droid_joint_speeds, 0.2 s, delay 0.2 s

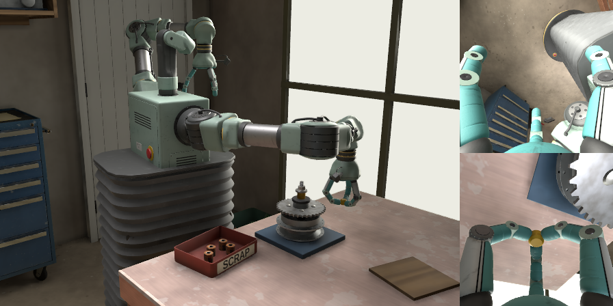R joints 103 72 -108 110 -120 100 97, 423 -414 104, 1 -1 -100, 2 100 -1, 15, tips 0 -16 131, 14 8 131, -13 7 131. L joints -9 135 45 120 -71 108 -72, 290 248 398, 0 0 -100, 0 -100 0, 142, tips 0 82 147, 71 -41 147, -71 -41 147. Torso joints 315. Base. Camera -576 -1396 636, 50 83 -26, 86 -51 0

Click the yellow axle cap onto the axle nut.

[0.41, 0.19, 0.19, 0.51, 0.03, 0.64, 0.04, 1.00, 0.000, 0.000, 0.000, 0.000, 0.000, 0.000, 0.000, 0.000, 0.000, 0.00, 0.00, 0.00, 0.00, 0.00, 0.00, 0.00, 0.00, 0.000, 0.000, 0.000, 0.000, 0.000, 0.000, 0.000, 0.000, 0.000, 0.000, 0.000, 0.000, 0.00]
